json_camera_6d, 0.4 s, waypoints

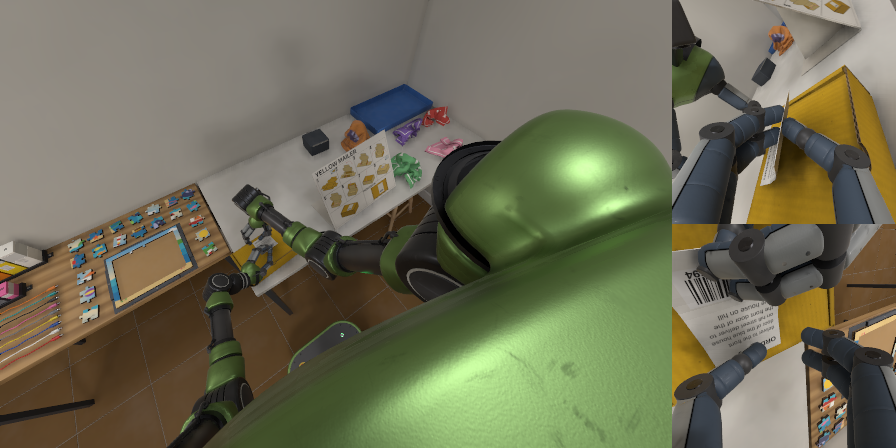R -329 60 923, -42 68 60, -71 17 -68, 32, tips 0 -25 146, 12 24 147, -12 24 146. L -267 100 904, 35 -70 62, 46 71 53, 0, tips 0 5 143, 12 -7 146, -12 -7 146. Base. Camera 948, 0 -50 -86
{"right": {"position": [-0.329, 0.060, 0.923], "rotation": [0.567, 0.713, -0.412, -0.711, 0.171, -0.682], "gripper": 0.032, "thumb": [0.000, -0.025, 0.146], "index": [0.012, 0.024, 0.147], "middle": [-0.012, 0.024, 0.146]}, "left": {"position": [-0.267, 0.100, 0.904], "rotation": [0.813, -0.102, -0.574, 0.463, 0.711, 0.530], "gripper": 0.000, "thumb": [0.000, 0.005, 0.143], "index": [0.012, -0.007, 0.146], "middle": [-0.012, -0.007, 0.146]}, "base": [0.000, 0.000, 0.000]}

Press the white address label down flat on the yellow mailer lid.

{"right": {"position": [-0.328, 0.073, 0.943], "rotation": [0.566, 0.713, -0.413, -0.711, 0.170, -0.682], "gripper": 0.032, "thumb": [0.000, -0.025, 0.145], "index": [0.012, 0.024, 0.147], "middle": [-0.012, 0.024, 0.146]}, "left": {"position": [-0.267, 0.101, 0.904], "rotation": [0.810, -0.106, -0.576, 0.466, 0.714, 0.524], "gripper": 0.000, "thumb": [0.000, -0.005, 0.138], "index": [0.012, 0.004, 0.141], "middle": [-0.012, 0.003, 0.141]}, "base": [0.000, 0.000, 0.000]}
